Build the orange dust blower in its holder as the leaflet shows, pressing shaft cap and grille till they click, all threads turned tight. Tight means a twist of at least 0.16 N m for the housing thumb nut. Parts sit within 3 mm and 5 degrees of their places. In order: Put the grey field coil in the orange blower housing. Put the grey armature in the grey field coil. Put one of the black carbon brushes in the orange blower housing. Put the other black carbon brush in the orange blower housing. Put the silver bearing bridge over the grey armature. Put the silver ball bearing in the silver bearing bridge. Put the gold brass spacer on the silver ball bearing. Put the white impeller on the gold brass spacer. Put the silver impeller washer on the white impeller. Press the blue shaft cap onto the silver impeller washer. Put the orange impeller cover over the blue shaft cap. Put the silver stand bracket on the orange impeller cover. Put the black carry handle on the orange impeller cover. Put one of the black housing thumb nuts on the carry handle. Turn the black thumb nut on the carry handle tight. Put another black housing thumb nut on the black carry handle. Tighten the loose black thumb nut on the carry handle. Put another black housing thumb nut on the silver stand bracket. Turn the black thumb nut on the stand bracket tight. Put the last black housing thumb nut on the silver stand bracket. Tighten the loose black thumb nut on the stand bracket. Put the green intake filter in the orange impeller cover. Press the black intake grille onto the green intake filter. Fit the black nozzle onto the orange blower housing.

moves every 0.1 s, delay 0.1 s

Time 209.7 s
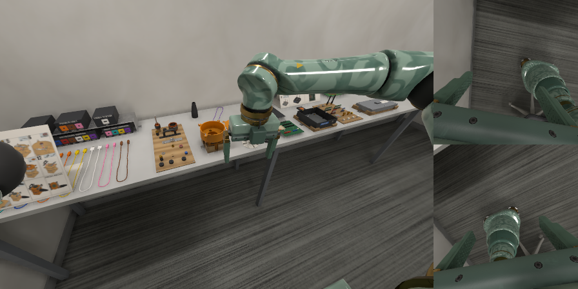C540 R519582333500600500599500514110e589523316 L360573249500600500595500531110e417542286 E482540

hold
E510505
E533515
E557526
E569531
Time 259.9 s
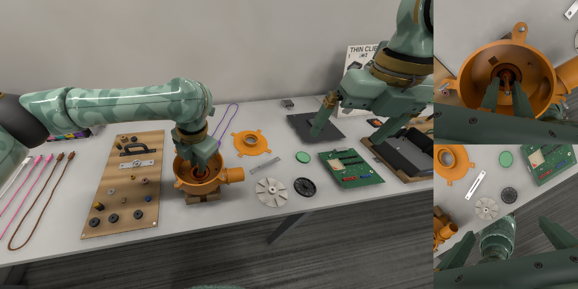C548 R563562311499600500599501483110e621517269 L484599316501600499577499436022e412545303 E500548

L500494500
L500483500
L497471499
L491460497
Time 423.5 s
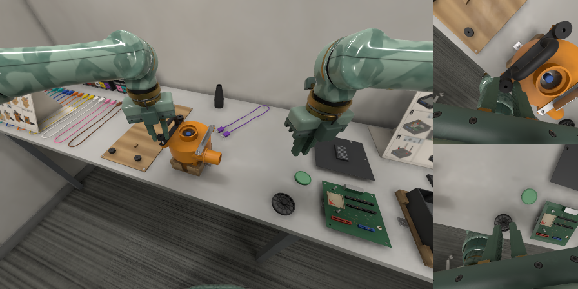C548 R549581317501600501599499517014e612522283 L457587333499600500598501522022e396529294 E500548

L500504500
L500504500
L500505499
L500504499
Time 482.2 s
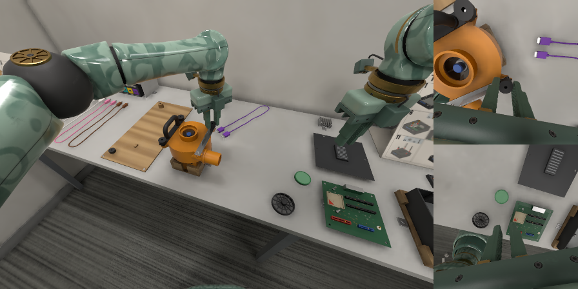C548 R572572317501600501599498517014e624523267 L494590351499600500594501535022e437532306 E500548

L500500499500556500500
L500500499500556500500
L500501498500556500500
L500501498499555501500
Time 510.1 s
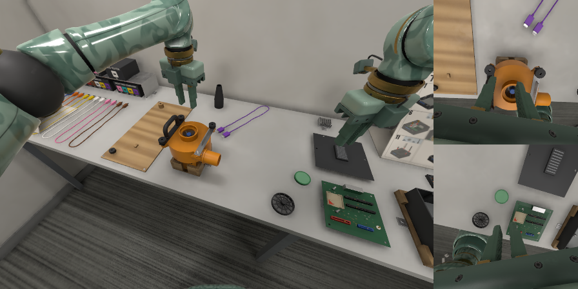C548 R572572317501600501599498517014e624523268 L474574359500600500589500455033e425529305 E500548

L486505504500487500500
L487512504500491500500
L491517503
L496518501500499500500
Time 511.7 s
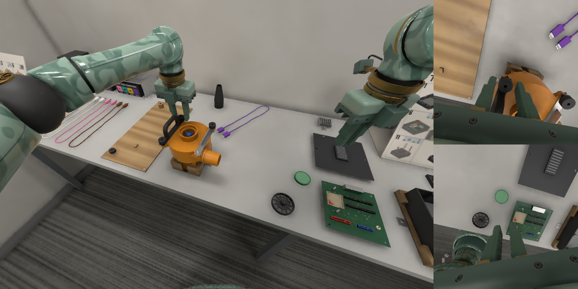C548 R572572317501600501599498517014e624523267 L467591361500600500596500472033e421539305 E500548

hold
L500499499500500500480
hold
hold
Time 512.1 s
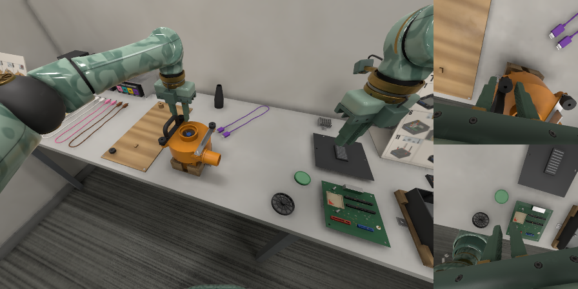C548 R572572317501600501599498517014e624523267 L467591361500600500596500472023e421539305 E500548

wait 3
L500500500500503500500
L500500500500507500500
L500500499500509500500
L500500499500509500500
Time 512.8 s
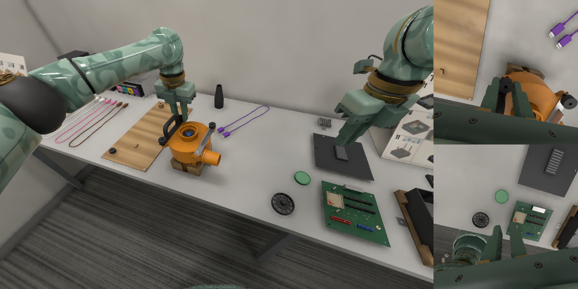C548 R572572317501600501599498517014e624523268 L467591361500600500594500467023e421539305 E500548

hold
L500500500500503500500
hold
hold
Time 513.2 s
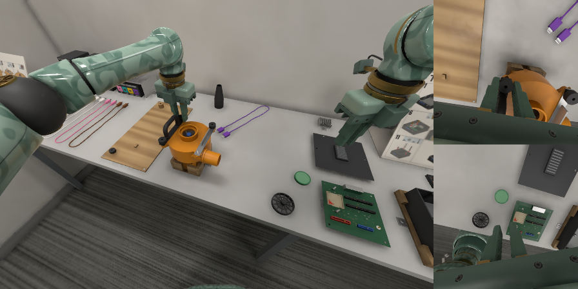C548 R572572317501600501599498517014e624523268 L467591361500600500592500461023e421539305 E500548

L500499499500500500500
L500499499500500500510
L500499499500499500507
L500497499
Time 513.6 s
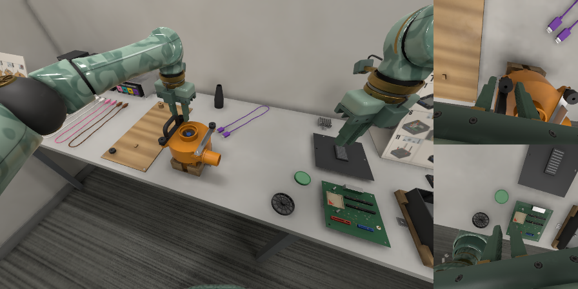C548 R572572317501600501599498517014e624523268 L467591361500600500592500461030e421539305 E500548

L500487499
L500475500
L500462500
L497453500
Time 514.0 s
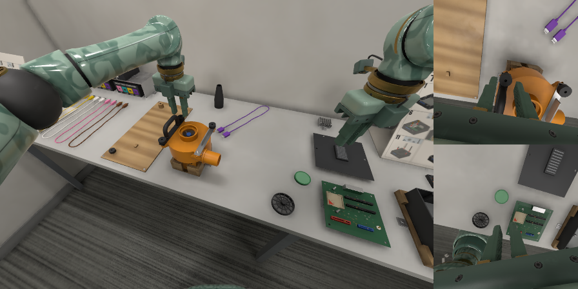C548 R572572317501600501599498517014e624523267 L467581361499600500592500462030e422534305 E500548

L488454501
L476463503
L464486504
L457509505500501500503
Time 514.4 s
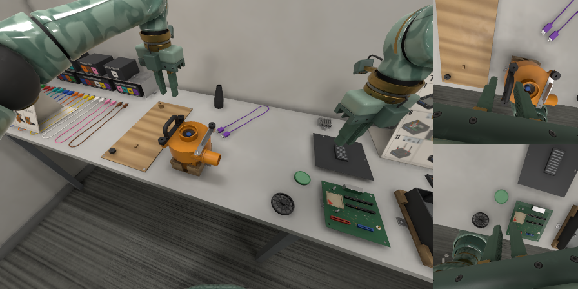C548 R572572317501600501599498517014e624523268 L458567363499600500592501462030e418526304 E500548

L457525505
L458531504
L459532501
L460532498
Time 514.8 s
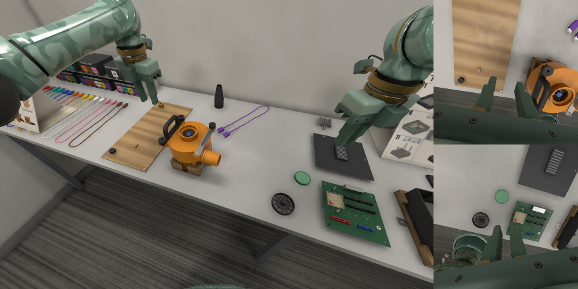C548 R572572317501600501599498517014e624523267 L440579364499600500592500461033e407534301 E500548

L460532494
L461531491
L461531488
L462531486
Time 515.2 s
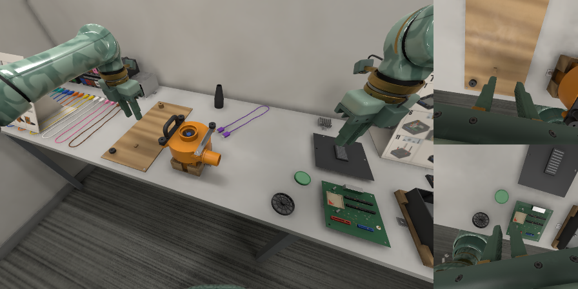C548 R572572317501600501599498517014e624523267 L423593361500600500592500461033e395543294 E500548

L462531483
L463530481500501500503
L464529481
L466527482
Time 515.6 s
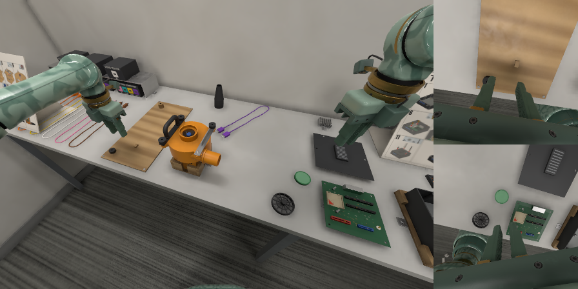C548 R572572317501600501599498517014e624523268 L407606354500600500592500460036e383550285 E500548

L473521486
L481514491
L491507495
L497502498
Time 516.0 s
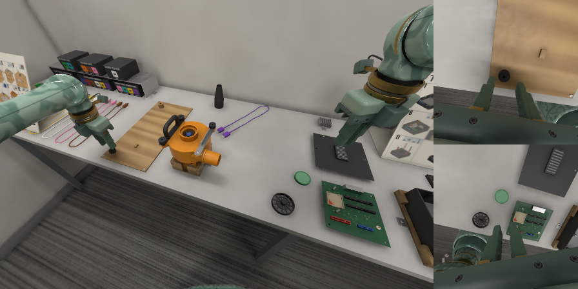C548 R572572317501600501599498517014e624523268 L398613350500600500592500460036e379552280 E500548

hold
hold
L500508501
L500516502
L500519501
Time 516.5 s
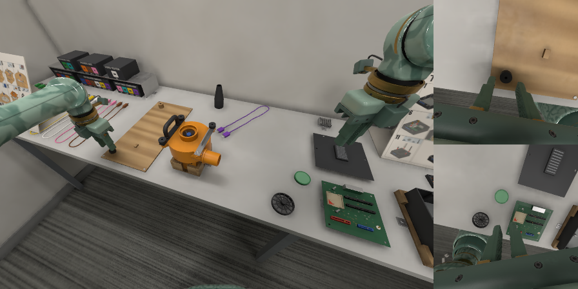C548 R572572317501600501599498517014e624523268 L398617350500600500592500460036e380554280 E500548

L500515500
L500509499
hold
hold
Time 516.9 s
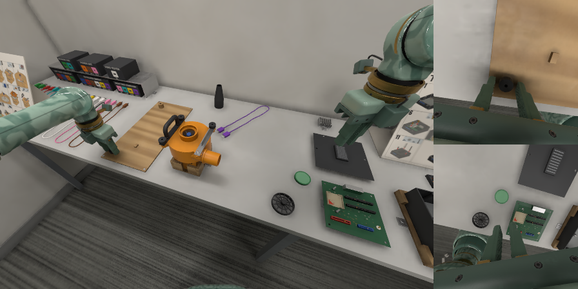C548 R572572317501600501599498517014e624523268 L398621350500600500592500460036e381556280 E500548

L500500499500500500478
hold
hold
hold
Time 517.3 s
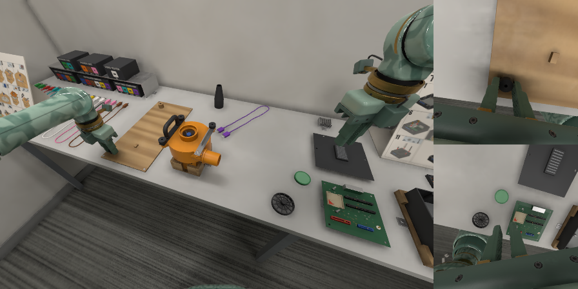C548 R572572317501600501599498517014e624523268 L398621350500600500592500460023e381556280 E500548

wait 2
L502488499
L505477496
L517474488500495500500
L531477478500490500500
L538480473500487500500
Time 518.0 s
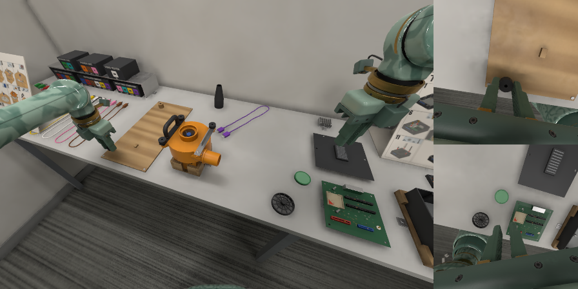C548 R572572317501600501599498517014e624523268 L403613347500600500594501465023e377552278 E500548

L540481471499487499500
L539482471499487499500
L540482472499487499500
L542481473499487499500
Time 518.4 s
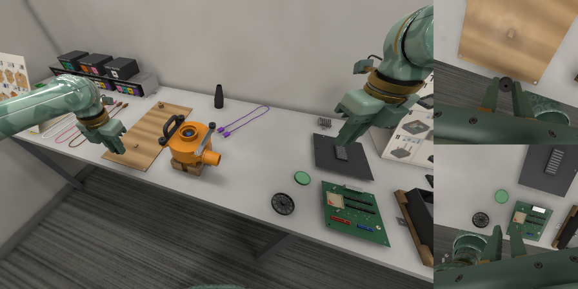C548 R572572317501600501599498517014e624523268 L420605334500600501599501483023e375547277 E500548

L543481475499487500500
L544480479499487500500
L545479483499487499500
L547479487499487499500
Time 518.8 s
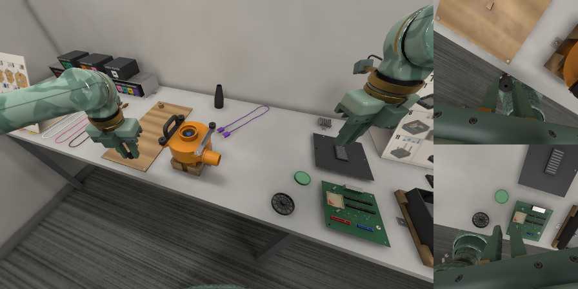C548 R572572317501600501599498517014e624523268 L438596325499600500600501502023e380541283 E500548

L548478491500487500500
L548478496500487500500
L548478499500487499500
L547478502500487499500
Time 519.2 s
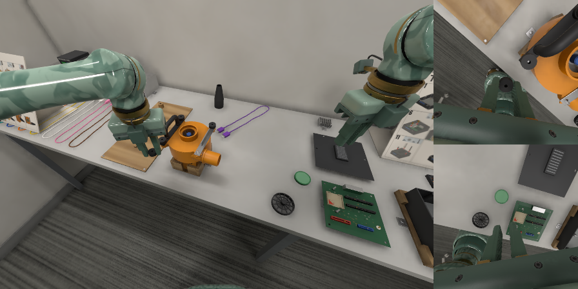C548 R572572317501600501599498517014e624523268 L458587322499600500598501522023e394532293 E500548

L547478504500487499500
L546480504500488499500
L542484504501489499500
L530496502501492499500
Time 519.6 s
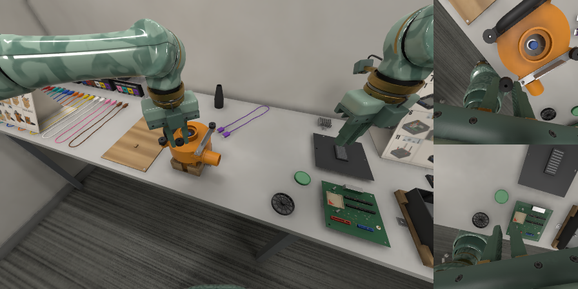C548 R572572317501600501599498517014e624523268 L478579323500600500592500540023e411523300 E500548

L515508501500496500500
L504509501
hold
L500500499
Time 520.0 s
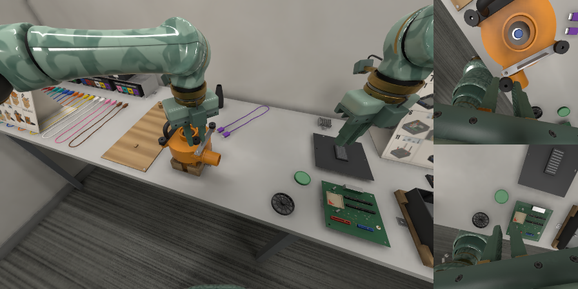C548 R572572317501600501599498517014e624523267 L484581324500600500589500545023e415524302 E500548

hold
hold
L500502499
L500504499
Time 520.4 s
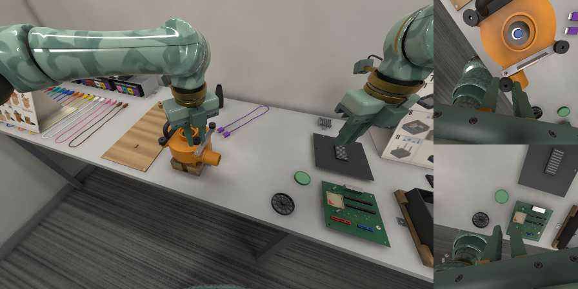C548 R572572317501600501599498517014e624523267 L484581324500600500589500545023e415524302 E500548

L500505498
L500506499
L500506500
L500505500
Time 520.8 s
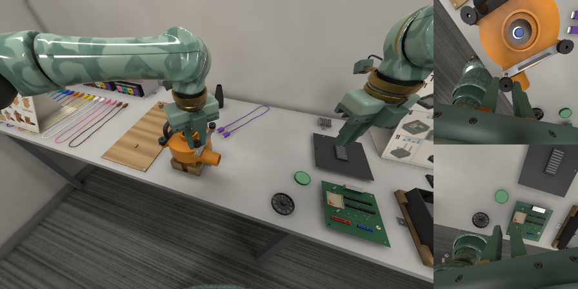C548 R572572317501600501599498517014e624523268 L484584324500600500589500545023e415525302 E500548

L500505499
L500505499
L500505499
L500505500
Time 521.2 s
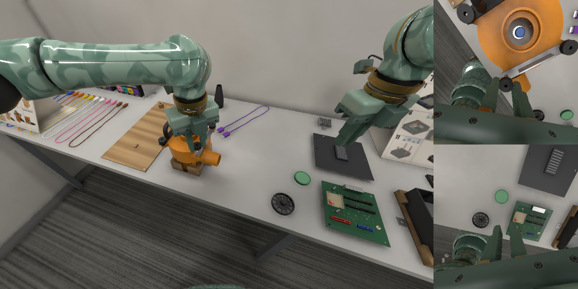C548 R572572317501600501599498517014e624523268 L484586323500600500589500545023e415527303 E500548

L500505500
L500505499
L499505499
L499505500
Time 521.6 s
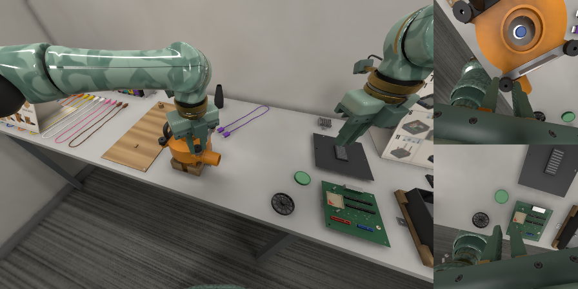C548 R572572317501600501599498517014e624523268 L484588323500600500589500545023e414528303 E500548

L500505499
L500504499
hold
hold
L500501499500520500500
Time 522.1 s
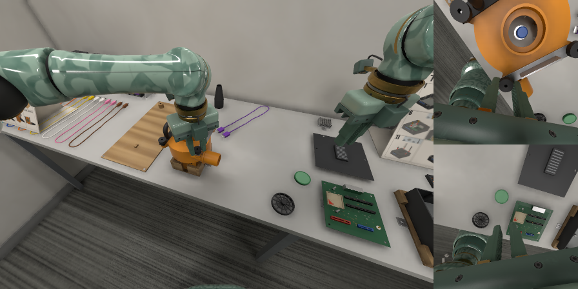C548 R572572317501600501599498517014e624523268 L484590324500600500589500545023e414529303 E500548

L500501499500541500500e500518502
L500501499500550500500
L500501499500551500500
L500502499500551500500
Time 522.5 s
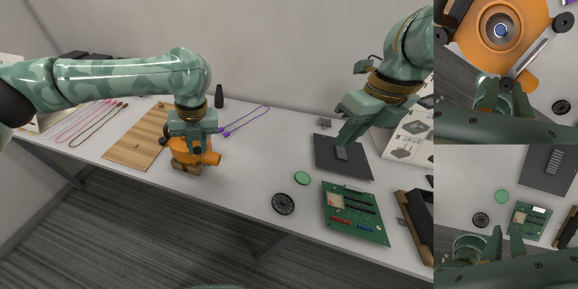C548 R572572317501600501599498517014e624523267 L484590324500600500599500490023e414536303 E500548

L500502499500550500500e500521500
L500502499500551500500
L500502499500551500500
L500502498500551500500
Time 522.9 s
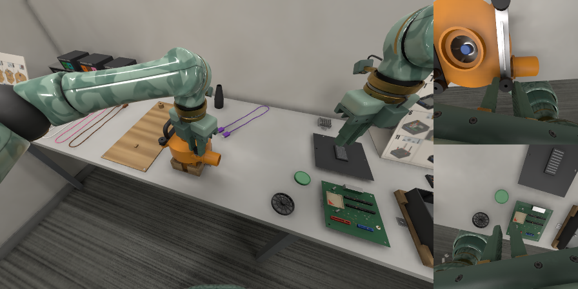C548 R572572317501600501599498517014e624523268 L484590324500600500566500425023e414544304 E500548

L501502498500547500500e503520499
L501502498499531500500
L501502498499509500510
L501502498500481499506
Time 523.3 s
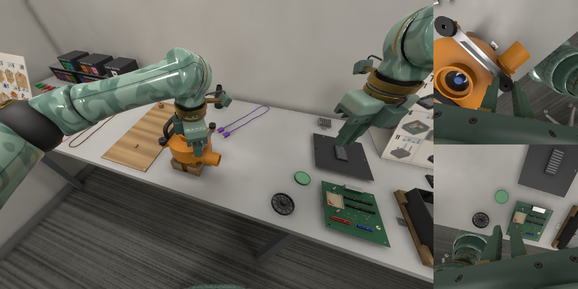C548 R572572317501600501599498517014e624523268 L484590324500600500518501402024e416549303 E500548

L500501499500458500500
L499499500500447500500e497482501
L500498499500445500500
L500498499500446500500
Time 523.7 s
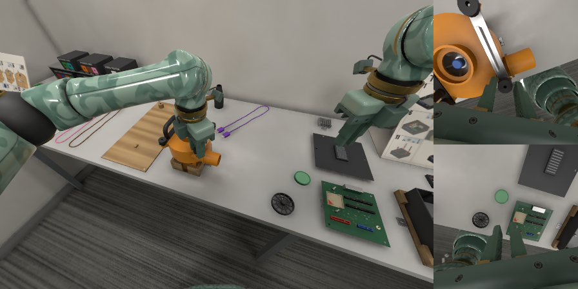C548 R572572317501600501599498517014e624523268 L484590324500600500572500430029e414541304 E500548

L500498500500445500500e499482499
L500499500500445500500
L501499500500445500500
L501499500500445499500
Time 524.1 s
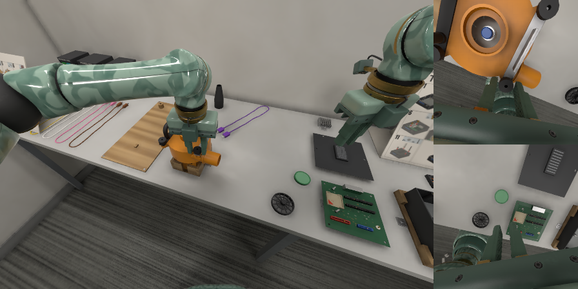C548 R572572318501600501599498517014e624523268 L484590324499600500600501505029e414533303 E500548

L501499500500449499500
L500499500500467500500
L500499499500490500485
L500500499500520500500e498511501
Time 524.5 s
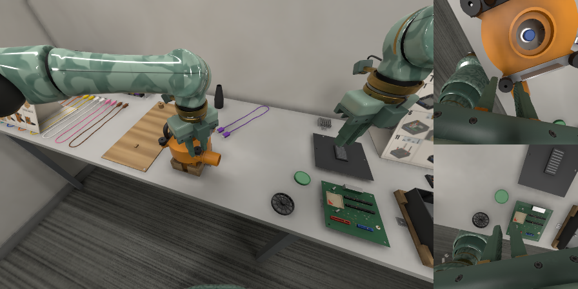C548 R572572318501600501599498517014e624523268 L484590324500600500580500561029e415528303 E500548

L499500499500544500500
L499500499500553500500
L499500499500556500500
L499500499500556500500e499522501
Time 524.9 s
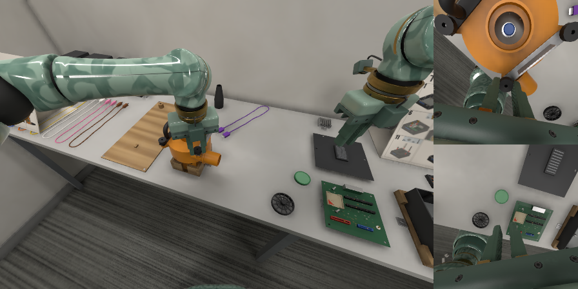C548 R572572317501600501599498517014e624523268 L484590323500600500600500503021e414535303 E500548

L500501499500555500500
L500501499500555500500
L500501499500555500500
L500501499500555499500e501523499
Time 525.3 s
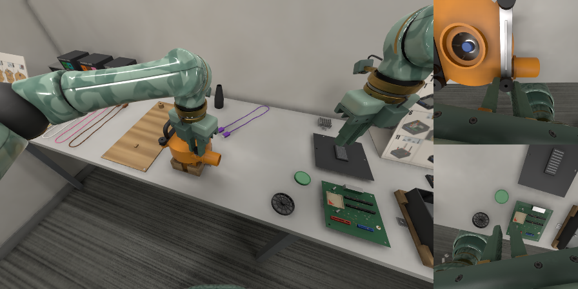C548 R572572317501600501599498517014e624523268 L484590324500600500570500428021e414543303 E500548

L501501499500551499500
L501501499500534500500
L501501498500509500510
L501501498500480500508
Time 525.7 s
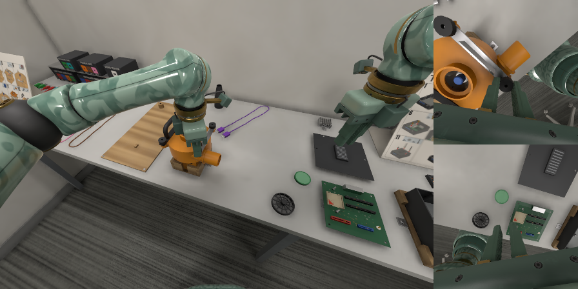C548 R572572317501600501599498517014e624523268 L484590324500600501517501401021e415548303 E500548

L501500499500457500500e498488501
L500499500500446500500
L500499499500444500500
L500499499500445500500e497481499
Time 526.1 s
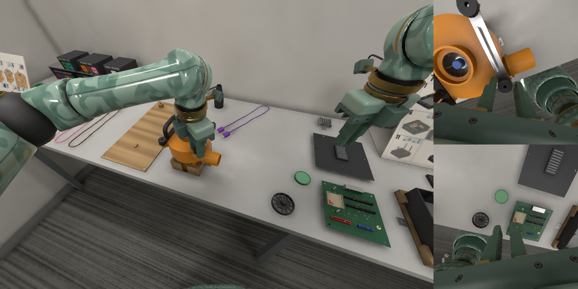C548 R572572317501600501599498517014e624523267 L484590323500600500572501430029e414541303 E500548

L501499499500445499500
L500499500500444499500
L500499500500445500500
L501499500500445500500e502483499
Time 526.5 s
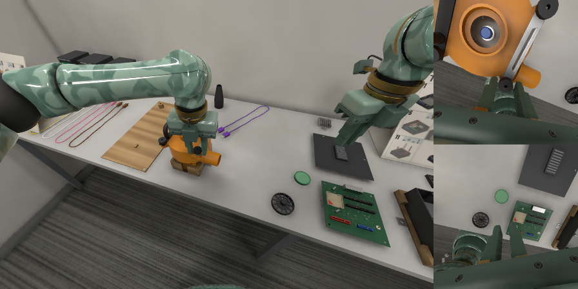C548 R572572317501600501599498517014e624523268 L484590324500600500600500506029e414532303 E500548

L501499500500449500500
L500499500500466500500
L500499500500491500484
L500499499500520500500
